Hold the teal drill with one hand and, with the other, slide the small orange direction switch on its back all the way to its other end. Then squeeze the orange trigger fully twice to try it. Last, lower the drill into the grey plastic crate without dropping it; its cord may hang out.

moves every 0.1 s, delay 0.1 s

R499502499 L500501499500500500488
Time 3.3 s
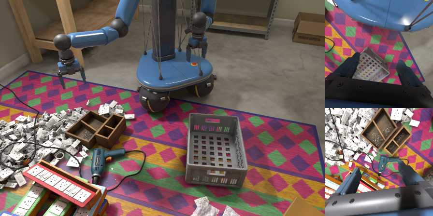C539 R386676511500600500588500547094e440625567 L547672574500600500588500547094e567639646

R499502499500505500500 L499501495500501500500
R500502499500514500500 L498500488499504500500
R500502499500525500500 L497499479498506499500
R499503499500534500500 L496498472498508499500
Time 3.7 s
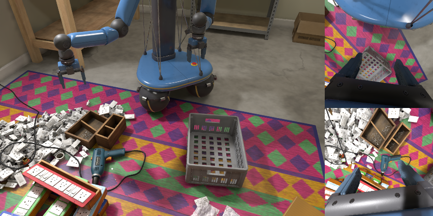C539 R386676511500600499594500533094e440625567 L546672571500600499590501543082e567639644

R499502499500543499500 L495495466497510499500
R500502499500550499500 L496494464497511499500
R499502499500553500500 L496493463497512499500
R499502499501553500500 L496492463497512498500
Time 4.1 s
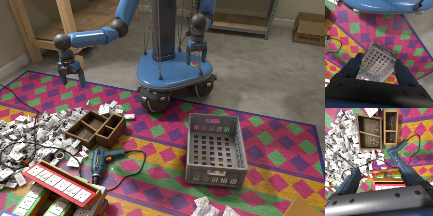C539 R386676511500600499594500466094e440625567 L545670556501600495596501529082e564637633

R500502499500554499500 L496490463497512498500
R500502499500554500500 L496489463497512498500
R499502499500552500500 L497487464497512498500
R499502499500550500500 L497486465497511497500
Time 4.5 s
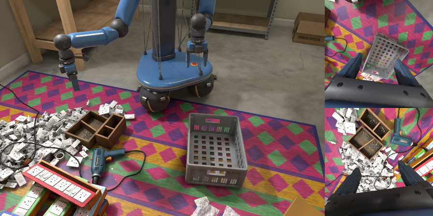C539 R386676511500600500540500408094e440625567 L544664540503599490599498511082e561633620

R499502499500544499500 L498485465497512497500
R500503499500537499500 L499484466498512497500
R501507492498529501500 L499483466498512497500
R504513481494521503500 L499482467498512497500
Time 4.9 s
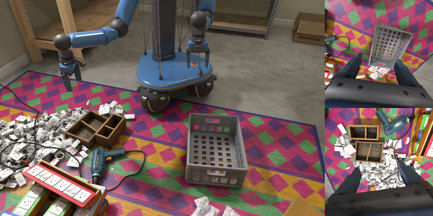C539 R386676510500600499478499402094e440625567 L544657525505599486600494493082e558626607

R507516475492517503500 L500480468499512496500
R507517474492516502500 L500479469499512496500
R507516474491515502500 L501478470499512496500
R509515474490515501500 L501477472499512496500
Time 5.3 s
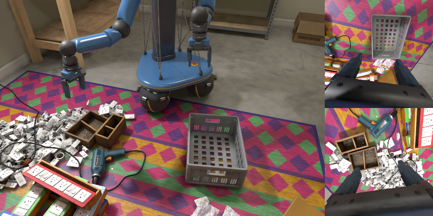C539 R389683500495599488454487412094e443626567 L544647512508598483596488474082e556617595

R510514475490516500500 L501476473499512496500
R510514476491516500500 L502475473500512496500
R510514477491515499500 L503474474500512496500
R511513478490514498500 L503473476500512496500
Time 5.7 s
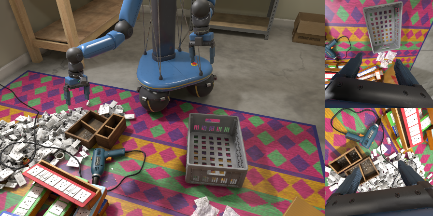C539 R394688490490597476434476429094e446627566 L545636500510598481589482457082e554607585

R512512478490515498500 L503473478500512496500
R511510479490515498500 L504472479501512495500
R512510480489514497500 L505471480501511495500
R513511481489514496500 L504470481501511496500
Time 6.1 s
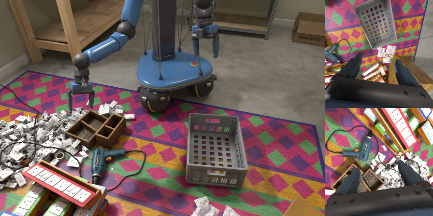C539 R399692481487592464419469450094e449628566 L547623491513597480578477441082e553595577

R513510481490514495500 L504470483502512496500
R512508482490514495500 L505470485502512495500
R512508484490513494500 L506471487502511495500
R511508485491511494500 L505474489502509496500
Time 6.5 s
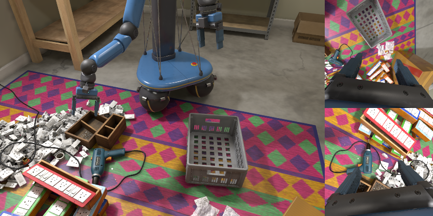C539 R405695473485587453408470473094e452629567 L550609485516597480564474428082e553581570

R510507488493509496500 L504479491502507497500
R508506491494507497500 L503486493501506498500
R504504495496505497500 L501493495
R501502497 L500498497
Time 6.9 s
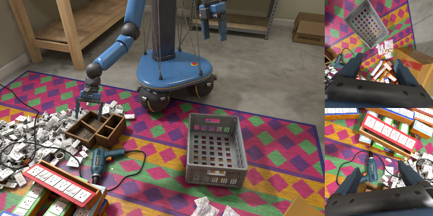C539 R409697469484583446404474489094e455630567 L552600483518596480555473421082e553571567

R500502498
hold
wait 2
L499502497
R499504498 L499502495
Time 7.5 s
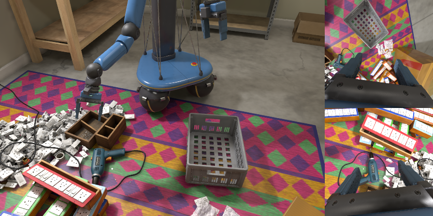C539 R409697468484583446404475490094e455630567 L552600483518596480555473421082e553571567

R499505498 L499503495
R499504498 L499503496
L499502497
hold
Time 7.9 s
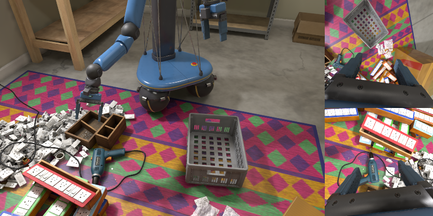C539 R409698468484583446404475490094e454630567 L551601482518596480555473421082e553570567

hold
L499502498
R500507499e503507505 L499506498e502509501
R500511499e503512505 L500510497e502513501
R499515499e503516505 L500514497e502518501
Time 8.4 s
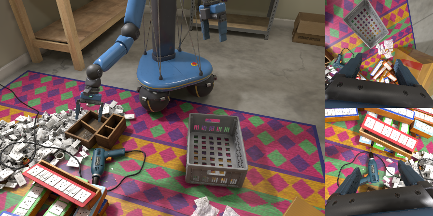C539 R409699468484583446404475490094e454630567 L551602482518596480555473421082e553570567

R499519499e503520505 L499518497e502522501
R499523499e503523504 L499522498e501526501
R500526499e503523504 L499525498e502528501
R500528499e502522503 L500527497e502528502
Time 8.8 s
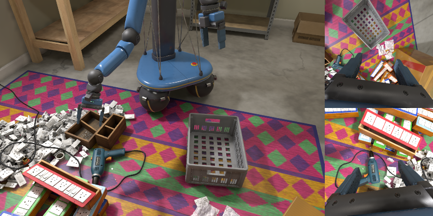C539 R409707468484583446404475490094e454637567 L551610482518596480555473421082e553578567

R499525499e502522503 L500525497e502527501
R499522499e503523504 L500522498e502526501
R499521499e503523505 L499520498e501525501
R500523499e503523504 L499521498e501525501
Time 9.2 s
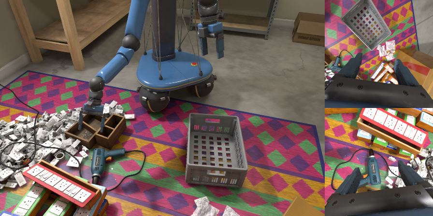C539 R409717468484583446404475490094e454646566 L551620482518596480555473421082e553587567

R500524499e503523504 L499523498e501525501
R500523499e503523504 L500522498e502525501
R499523499e503523504 L500522498e502525501
R499522499e503523504 L500521498e501524501
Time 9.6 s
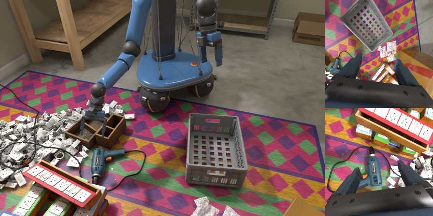C539 R409726468484583446404475490094e454655566 L551629482518596480555473421082e553596567

R499523499e503523504 L499522498e501525501
R500522499e503523504 L499522498e501524501
R500521499e503523504 L499521498e501524501
R500523499e503523504 L500522498e501524501
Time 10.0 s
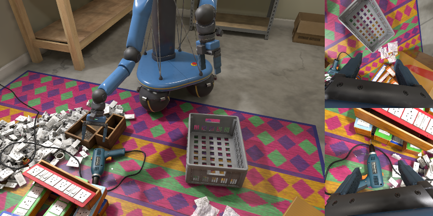C539 R409736468484583446404475490094e454666567 L551639482518596480555473421082e553608567

R500523500e502523504 L500521498e501524501
R499523499e502522504 L500522498e501524501
R499523499e502522503 L499522498e501524501
R500522499e502523504 L499521498e501524501
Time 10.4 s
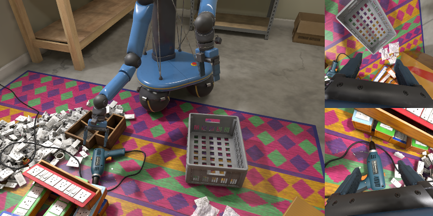C539 R409745468484583446404475490094e454675566 L551648482518596480555473421082e553617567

R500522500e503523504 L499522498e501524501
R500522500e502522504 L500522498e501524501
R499522499e502521503 L500521498e501523501
R499522499e502522503 L500520498e501523501
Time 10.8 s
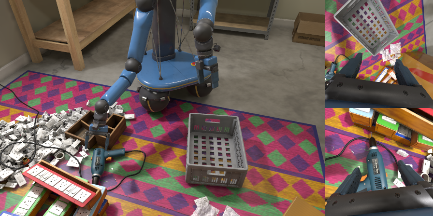C539 R409753468484583446404475490094e454682567 L551656482518596480555473421082e553624567

R499522499e502523503 L500521498e501524501
R500523499e502523504 L500522498e501524501
R500522499e502523504 L499522499e501524501
R500520500e503523504 L499519499e501523500
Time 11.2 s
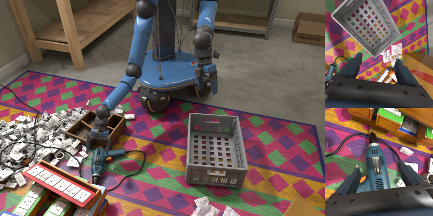C539 R409762468484583446404475490094e454691567 L551664482518596480555473421082e554632567

R500516500e503523505 L499516498e501520500
R500512499e502516504 L500511498e501514500
R499507499e502508503 L500507499
hold
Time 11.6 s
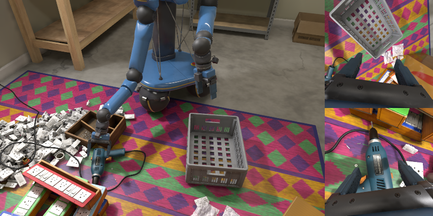C539 R409767468484583446404475490094e455699567 L551670482518596480555473421082e553639567

hold
hold
R499512497
R499521495
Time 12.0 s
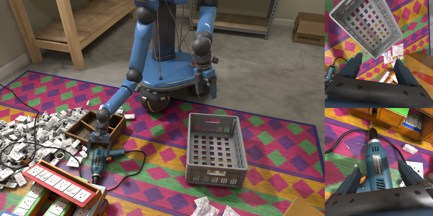C539 R409768468484583446404475490094e455700567 L551670482518596480555473421082e553640567

R498527493
R496529490500500501500
R496526489
R497521490
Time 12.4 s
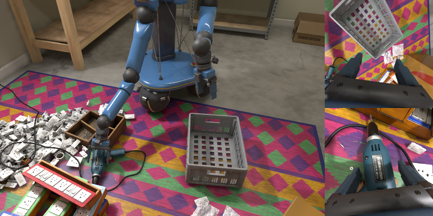C539 R408778464484582446404474490094e451695560 L551670482518596480555473421082e553640567

R497516492
R498512495
R498508497
hold
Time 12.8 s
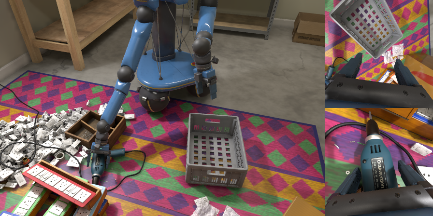C539 R407783462484582446404474490094e446685549 L551670482518596480555473421082e553640567

hold
R499506498500500500460
R499506498500500500460
R499505498501500500460
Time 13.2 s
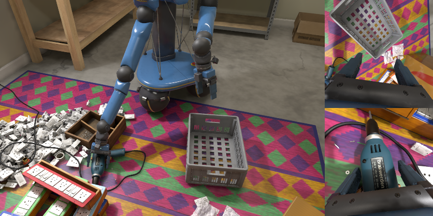C539 R407783462483582445404474490094e445684548 L551670482518596480555473421082e554640567

R499505498501500500460
R498504497500500500460
R498504497500500500490
R498505497500500500490
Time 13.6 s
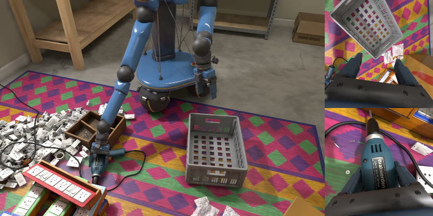C539 R407783462483583446404474490075e445685548 L551670482518596480555473421082e554640567

R498504497500500500490
hold
hold
hold
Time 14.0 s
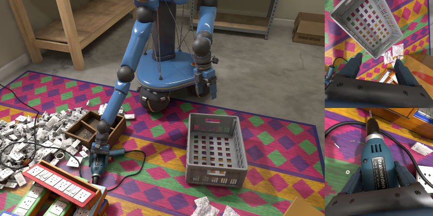C539 R407783462483583446404474490075e445685548 L551670482518596480555473421082e554640567

hold
hold
R498502497
R499498498
R499493499
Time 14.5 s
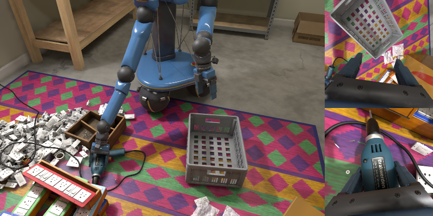C539 R407783462483583446404474490075e446685549 L551670482518596480555473421082e553640567

R499486500
R500480501 L500500499
R501476503
R501475503
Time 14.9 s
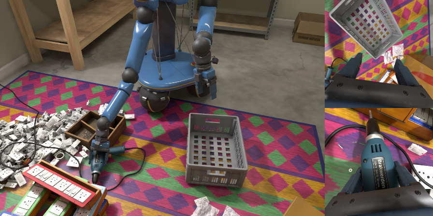C539 R408777464483583446404474489075e450693557 L551670482518596480555473421082e553640567

R501477503
R501481502
R501485501
R500490500
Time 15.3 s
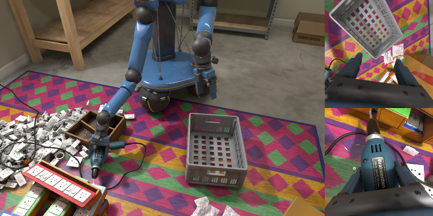C539 R409768466483582446404473490075e454698564 L551670482518596480555473421082e553640567

hold
hold
hold
hold
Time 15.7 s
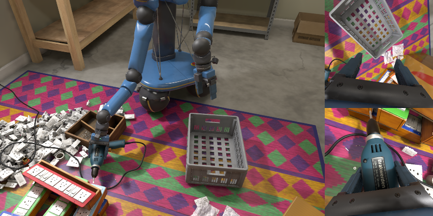C539 R409767466483582446404473490075e454699565 L551670482518596480555473421082e553640567

hold
R500497500500500498500
hold
hold
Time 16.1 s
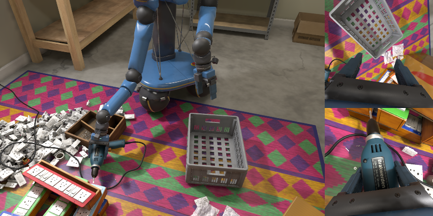C539 R409767466484582446404474490075e454699565 L551670482518596480555473421082e553640567

R500498499
hold
hold
R503492501497499499500 L497497498500501499500
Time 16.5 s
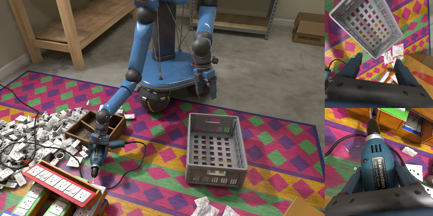C539 R409767465484582446404474490075e454698565 L551670482518596480555473421082e553640567

R507485501492499498500 L494493497498501498500
R512478496488497499500 L491490497497501497500
R517472489486494501500 L489490497497501497500
R521468483485492503500 L489489497497501497500
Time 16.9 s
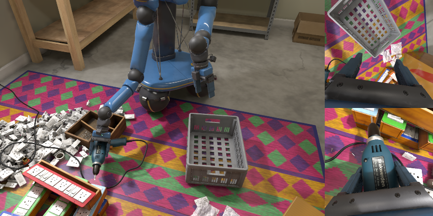C539 R413760464486575435404473490076e457702571 L548667481521595477553469421082e551639567

R524466479484492504500 L490490498497500497500
R525465477484492505500 L491491498497500497500
R527465476485491506500 L491492498497501498500
R528465476486492507500 L492493498497501498500
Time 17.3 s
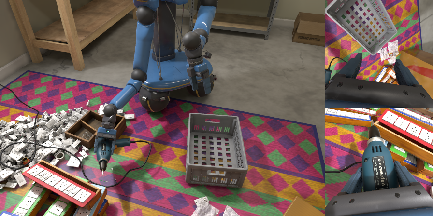C539 R424746455491556417408463485075e461704575 L544662480525593473551464422082e548637567

R529464476486493508500 L492494498498501498500
R531464476485493508500 L492494498498501498500
R532463476485493508500 L493494498498500498500
R533463477485494509500 L493495499498500498500
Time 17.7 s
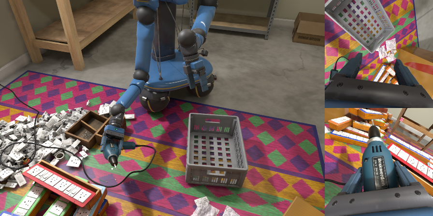C539 R437731445495535406416448485075e464704575 L541659480528591469549459423082e545636568

R535462478485495509500 L493495499498501498500
R537462479485497509500 L493496499498501498500
R538462480485498509500 L493496498498501498500
R539463482486499509500 L494497498498501498500
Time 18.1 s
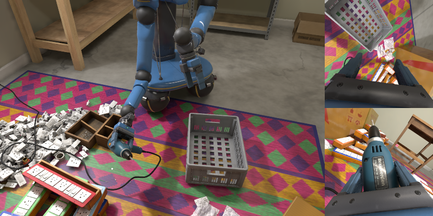C539 R454714436498512401425434494075e468704572 L538657480530589467547456424082e542636569

R540465484486500509500 L494498499498501498500
R541464486486501508500 L493499499498501498500
R543465488487502507500 L493500499
R544466491488505507500 L494501499499501498500
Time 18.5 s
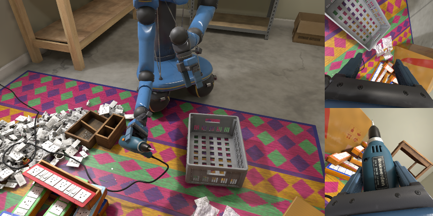C539 R472699430497490401435425509075e473702568 L535656479532587464544452424082e540636569

R544469494489507507500 L495502499499502498500
R546472497490508506500 L494504499499502498500
R548474500491509505500 L494505498499502498500
R549478504494511505500 L495508498499502497500
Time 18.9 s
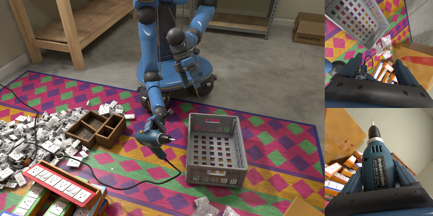C539 R492686428487474404445422528075e481700563 L533657479534586462541450424082e538637570

R549482508497512504500 L496510499500502497500
R549488512500512503500 L496512499500502498500
R549492516503513503500 L496513498500503498500
R547497520505513503500 L497517498501503497500
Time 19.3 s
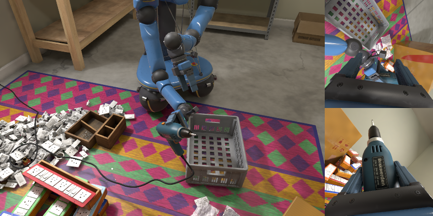C539 R514681433471472408457419538075e494695559 L531662479536585460536448423082e537639571

R545501524507513502500 L498519499502503497500
R542506528510512502500 L499522499502503497500
R540509530512511502500 L500523499502503498500
R534510529511510502500 L500523500502503498500
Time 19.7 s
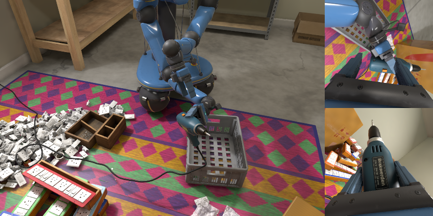C539 R533683446453484413468411533075e509689558 L531670479538584461530449419082e537642572

R526508527510508501500 L501521500502503498500
R518506521508506501500 L501517499
R511504514505504501500 L501512499501501499500
R505501506 L500507500
